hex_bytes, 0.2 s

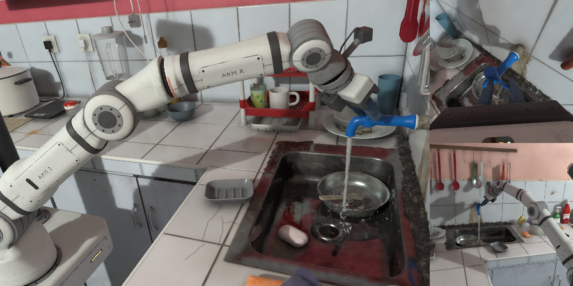R 286 291 660, 62 73 29, 42 0 -91, 33. Camera 622, -5 45 89, 99 10 0

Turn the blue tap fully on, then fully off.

7C276B7C87537FA8BAB47
